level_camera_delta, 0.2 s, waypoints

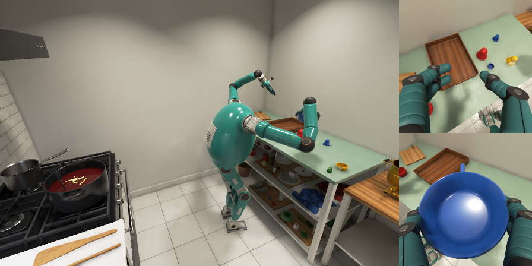R 785 490 1337, 40 65 65, 85 1 -53, 122, tips 0 -76 144, 12 65 147, -12 62 148. L 676 402 1769, 66 74 -9, -14 0 -99, 49, tips 0 34 146, 12 -33 147, -12 -33 146. Base. Camera 795, -2 40 91, 100 4 0

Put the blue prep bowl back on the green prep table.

R499499499500500500485t500524507i500469503m500468502 L499499500500500500501t500500500i500500500m500501500 B501507521
